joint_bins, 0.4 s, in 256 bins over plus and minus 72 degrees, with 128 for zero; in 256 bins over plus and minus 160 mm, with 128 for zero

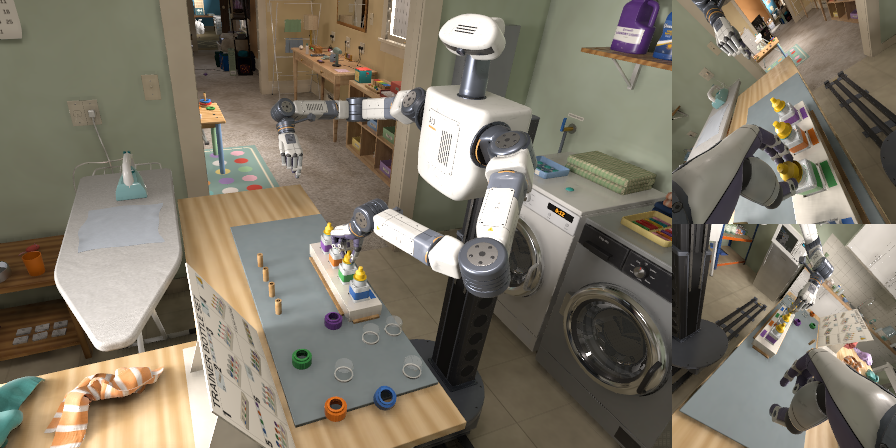R joints 33 71 -29 94 111 -87 -76, 450 -387 227, 0 1 -100, 0 100 1, 16, tips 15 25 124, 15 69 126, 6 43 74, -10 40 66, -22 39 59. L joints 58 45 -81 118 69 -51 -10, 412 42 137, 2 -2 -100, -17 98 -2, 20, tips 15 -28 124, 24 -63 125, 7 -62 126, -10 -42 56, -22 -41 52. Torso joints 831. Base. Camera 850 1027 866, -32 -80 -50, -94 35 4

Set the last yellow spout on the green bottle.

128 128 128 128 128 128 128 41 128 128 128 128 128 128 128 128 128 128 128 128 128 128 128 132 130 131 130 133 125 127 75 128 135 129 129 121 129 128 121 129 128 128 128 128 128 128 128 128 128 128
